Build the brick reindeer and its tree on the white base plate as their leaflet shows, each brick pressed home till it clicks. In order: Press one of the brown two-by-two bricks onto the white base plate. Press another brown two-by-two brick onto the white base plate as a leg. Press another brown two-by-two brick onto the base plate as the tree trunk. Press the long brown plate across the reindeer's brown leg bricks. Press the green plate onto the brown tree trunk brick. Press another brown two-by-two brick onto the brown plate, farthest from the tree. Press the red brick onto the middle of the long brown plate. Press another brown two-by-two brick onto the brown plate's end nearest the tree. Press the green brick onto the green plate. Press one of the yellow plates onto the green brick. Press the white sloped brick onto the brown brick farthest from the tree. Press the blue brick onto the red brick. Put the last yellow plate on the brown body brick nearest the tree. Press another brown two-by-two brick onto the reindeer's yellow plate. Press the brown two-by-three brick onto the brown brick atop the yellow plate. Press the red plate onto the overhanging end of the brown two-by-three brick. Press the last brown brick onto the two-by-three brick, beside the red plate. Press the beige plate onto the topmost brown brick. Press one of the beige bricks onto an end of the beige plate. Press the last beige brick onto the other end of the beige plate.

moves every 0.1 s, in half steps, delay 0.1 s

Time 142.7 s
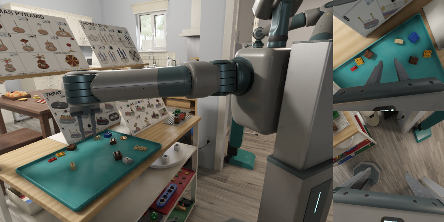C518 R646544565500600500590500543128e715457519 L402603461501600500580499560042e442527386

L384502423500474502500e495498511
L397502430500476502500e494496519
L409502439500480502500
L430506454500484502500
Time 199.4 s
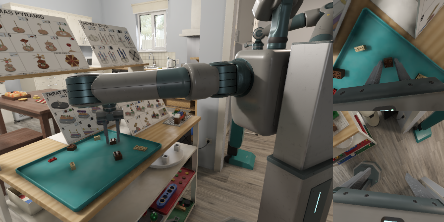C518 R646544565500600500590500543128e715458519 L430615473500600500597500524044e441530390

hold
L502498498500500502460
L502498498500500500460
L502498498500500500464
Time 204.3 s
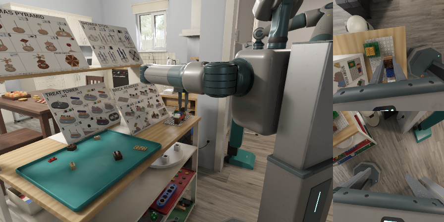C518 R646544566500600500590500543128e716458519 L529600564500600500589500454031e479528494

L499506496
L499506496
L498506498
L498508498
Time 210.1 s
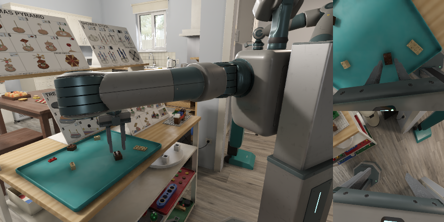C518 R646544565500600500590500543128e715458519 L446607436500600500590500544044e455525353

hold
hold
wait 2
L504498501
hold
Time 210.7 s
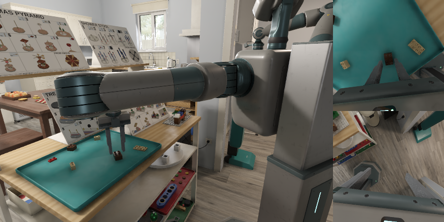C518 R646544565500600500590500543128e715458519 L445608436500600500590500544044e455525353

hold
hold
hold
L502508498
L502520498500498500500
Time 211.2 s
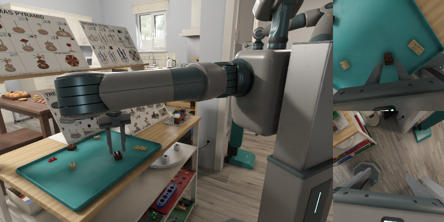C518 R646544565500600500590500543128e715458519 L446608436500600500590500544044e455525353

L502530498
L500532500
L502528498500500500500
L502522498
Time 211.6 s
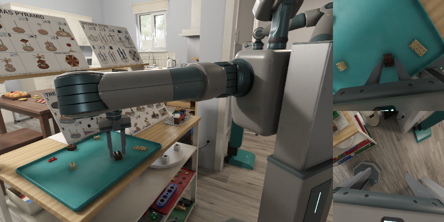C518 R646544565500600500590500543128e715458519 L446613436500600500589500545044e455525354

hold
hold
hold
hold
L500498498500500500460
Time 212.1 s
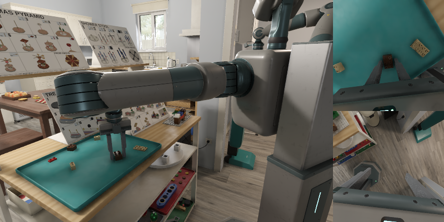C518 R646544565500600500590500543128e715458519 L446615436500600500589500545044e454525355

L500498498500500500460
L502498498500500500469
hold
L502486500
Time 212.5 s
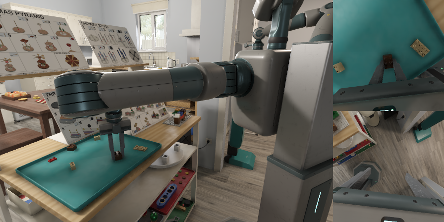C518 R646544565500600500590500543128e715458519 L446615436500600500589500545031e454525355

L502466500
L513450517500504500500
L533448546500510500500
L555458578500516500500
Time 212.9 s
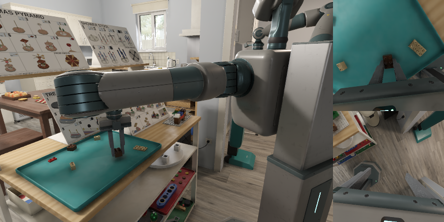C518 R646544565500600500590500543128e715458519 L446610437500600500590500544031e454525354

L568470601500520500500
L576478613500524500500
L579482618500526500500
L580482618500526500500
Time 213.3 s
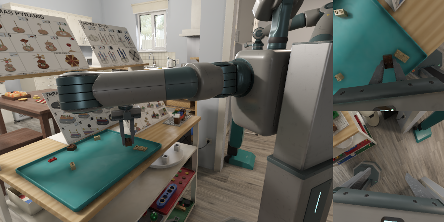C518 R646544566500600500590500543128e715458519 L456605453500600500594500534031e448526367

L582482618500526500500e459506651
L582480618500526500500e466500654
L582480618500526498500e476496656
L580482618500526498500e486494659
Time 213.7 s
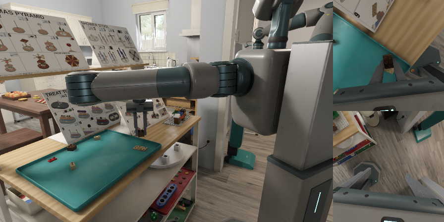C518 R646544565500600500590500543128e715458519 L469603473500600500598501520031e441528390

L580482618502524500500e496496659
L580482618502526500500
L580482618502526500500
L580482618502526498500
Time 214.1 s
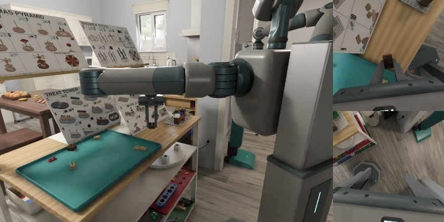C518 R646544565500600500590500543128e715458519 L482600492500600500600500506031e439527416

L580482618502526500500
L580482618502526500500
L580482618500526500500e546490645
L580482618500526500500
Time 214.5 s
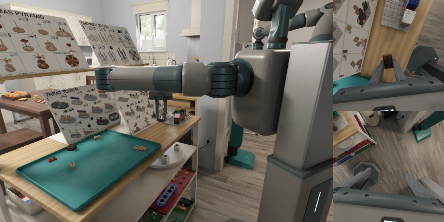C518 R646544565500600500590500543128e715458519 L494598511500600500600500491031e443527440

L580480618502526500500
L580480618502526500500
L580482618502524500500
L579482618502524498500
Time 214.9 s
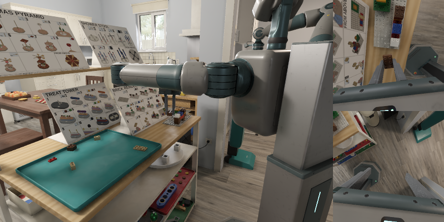C518 R646544566500600500590500543128e715458519 L507595531500600499597500477031e452525462

L579482618502526498500e586494613
L577482615502526498500e589488606
L574482610502524500500
L566488599504520501500
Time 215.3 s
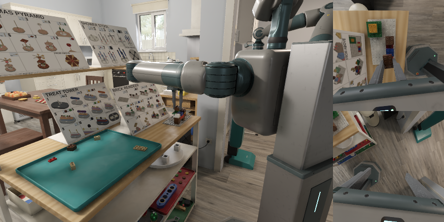C518 R646544566500600500590500543128e715458519 L520592550500600499593499463031e465524481

L555494584504518501500
L540504560
L521518535
L509522514
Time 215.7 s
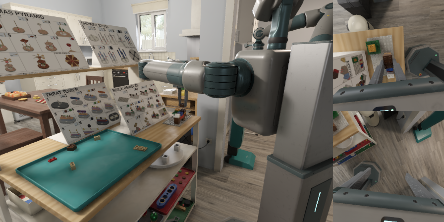C518 R647545566500600500590500543128e715458519 L528592563500600499589500455031e478523493

L502518502502502500500
hold
hold
hold
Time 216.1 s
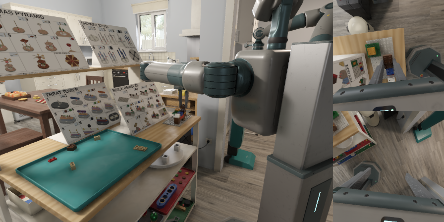C518 R646544566500600500590500543128e715458519 L529595564500600500589500454031e480525495

hold
L498498498
hold
L497498495
L497498495
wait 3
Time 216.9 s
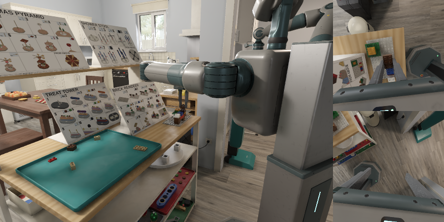C518 R646544566500600500590500543128e715458519 L529595564500600500589500454031e480525494

L498500498
L497504497
L497506497
L498506498
L498506498
L500506498
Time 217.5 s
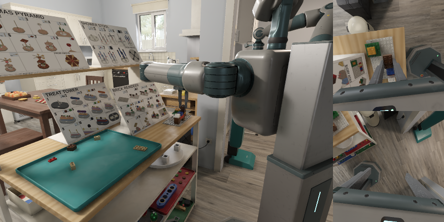C518 R646544566500600500590500543128e715458519 L529596564500600500589500454031e479526494

L498512498
L498516498
L498522498
L498526498
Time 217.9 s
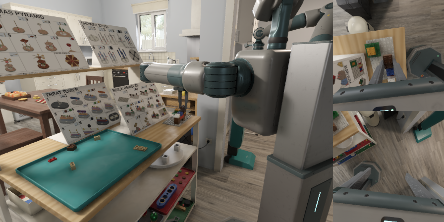C518 R646544565500600500590500543128e715458519 L529597564500600500589500454031e479526494

hold
L498520498
L498510498
L498502498
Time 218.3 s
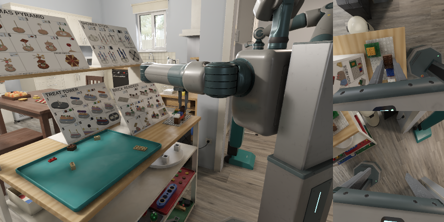C518 R647544565500600500590500543128e715458519 L529597564500600500589500454031e480527495

L498498498
L498496498
hold
hold
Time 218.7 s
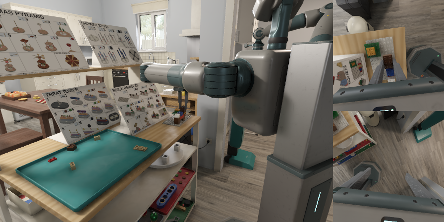C518 R646545566500600500590500543128e715458519 L529597564500600500589500454031e480527494

hold
hold
L500496498500498500511
hold
hold
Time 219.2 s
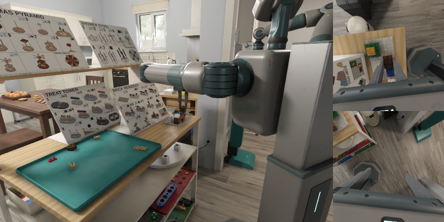C518 R646544566500600500590500543128e716458519 L529597564500600500589500454043e479527494

L498498498500500500500
L499486496
L499464496
L489444485500498500500e488466489
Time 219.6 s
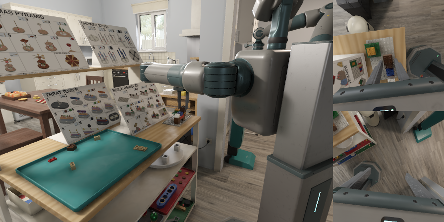C518 R646545566500600500590500543128e715458519 L529596564500600500589500454042e480527494

L468436466500494500500e471460475
L444450439500486500500e442468448
L420474415500478500500
L405496399500472500500
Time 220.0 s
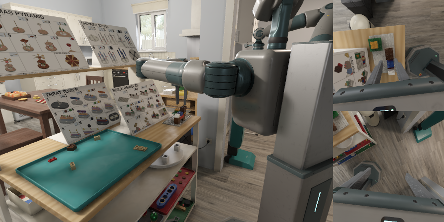C518 R647545566500600499590500543128e715458519 L524588559500600500591501458042e475521491

L398508394498468500500
L397512391498468500500
L397512391498468500500e419506386
Re495500505 L397514389498468500500
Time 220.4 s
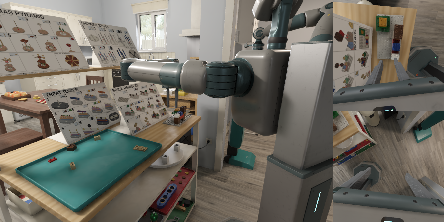C518 R646544566500600500590500543128e716458519 L508589542500600501597501474042e461522475

L397514389498468500500
L397510389498468498500
L397514389500468500500
L397514391500468500500
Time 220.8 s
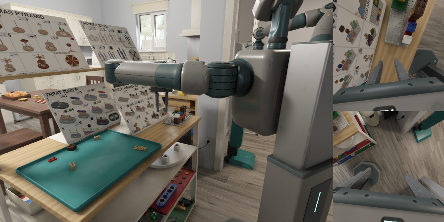C518 R646544565500600500590500543128e716458519 L491591525500600500600500492042e448522455

L397512391500468500500
L397512391498466500500
L397512391498466500500
L394512395498468500500
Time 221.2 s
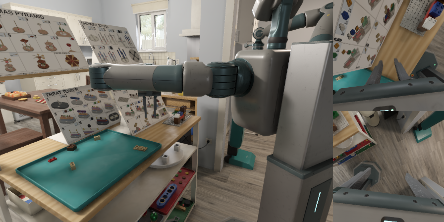C518 R646544565500600500590500543128e716458519 L475593508500600501599500510042e441524432

L394512397498468500500
L391512398500468502500
L389512402500468502500e499500385
L386512403500468502500e505498393
